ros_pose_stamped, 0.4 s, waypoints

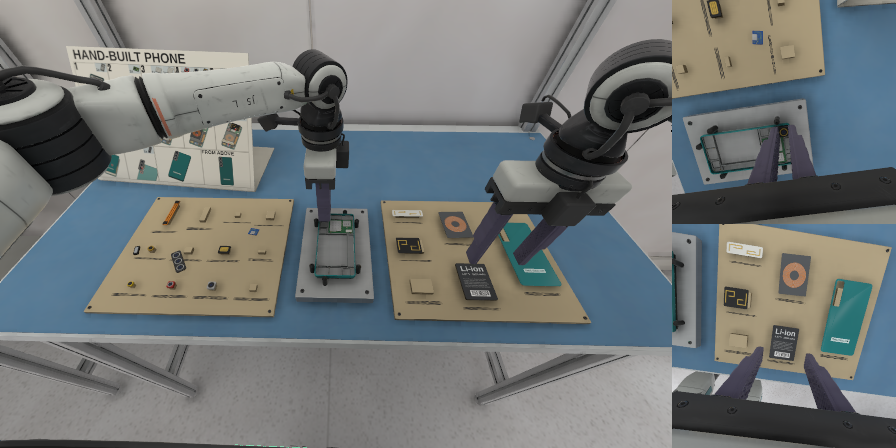R 400 -248 99, 0 1 -100, 1 -100 -1, 66. L 532 40 49, 0 0 -100, 100 1 0, 15. Base. Head 2 50. Camera 147 3 460, 65 2 -76, 3 -100 0
right_pose: {position: {x: 0.3995, y: -0.2479, z: 0.0990}, orientation: {x: -1.000, y: -0.007, z: 0.001, w: 0.003}}
right_gripper: {position: 0.0662}
left_pose: {position: {x: 0.5320, y: 0.0397, z: 0.0486}, orientation: {x: -0.703, y: -0.711, z: -0.001, w: 0.001}}
left_gripper: {position: 0.0151}
base: {forward: 0.0000, left: 0.0000, turn_left: 0.000}
head: {pan: 0.035, tilt: 0.865}

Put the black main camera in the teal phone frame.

right_pose: {position: {x: 0.4002, y: -0.2475, z: 0.0985}, orientation: {x: -1.000, y: -0.006, z: -0.002, w: 0.004}}
left_pose: {position: {x: 0.5320, y: 0.0397, z: 0.0426}, orientation: {x: -0.703, y: -0.711, z: 0.001, w: -0.001}}
left_gripper: {position: 0.0251}
